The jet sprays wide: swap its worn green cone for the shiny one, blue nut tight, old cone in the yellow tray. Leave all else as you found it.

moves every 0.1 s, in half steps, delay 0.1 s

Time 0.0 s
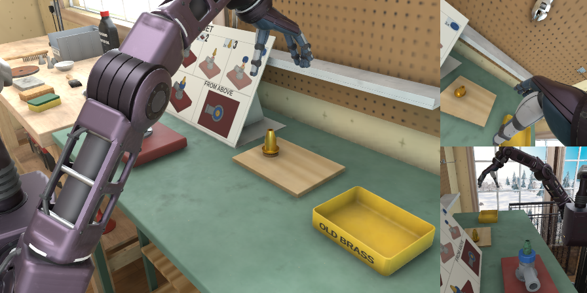C528 R525562442500600500590500544081t513490603i518589604m503590605r489590602l476588586e470548381

R498500500
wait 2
Re499488494
Re497478488
Re497472486
Re499472486
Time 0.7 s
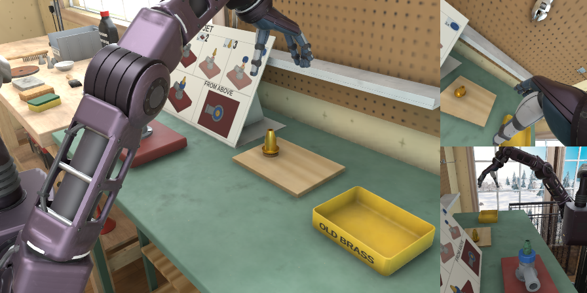C528 R525562442500600500590500544081t513490603i518589604m503590605r489590602l476588586e469546380

Re499468486
Re498464484
R498500500e496460484
Re499458486
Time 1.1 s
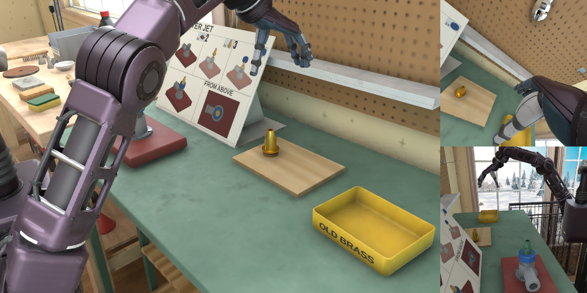C528 R525562442500600500590500544081t513490603i518589604m503590605r489590602l476588586e469540377

Re499454486
Re499452488
R498500500e499450490
Re499450492
